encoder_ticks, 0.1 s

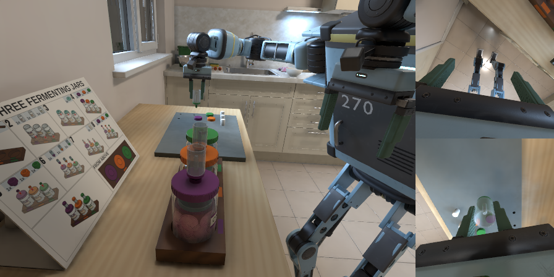R joints 95 87 -68 103 90 -94 -51, 405 -529 165, 1 0 -100, 92 -40 1, 33. L joints 132 34 -90 129 -71 89 -86, 336 107 244, 0 0 -100, 0 -100 0, 110. Torso joints 438. Base. Camera 725 355 396, -36 -84 -41, -93 37 5
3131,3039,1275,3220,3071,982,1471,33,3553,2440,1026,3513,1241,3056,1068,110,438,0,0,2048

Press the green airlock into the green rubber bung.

3251,2983,1179,3259,3082,957,1566,23,3553,2441,1026,3513,1241,3056,1068,110,438,0,0,2048
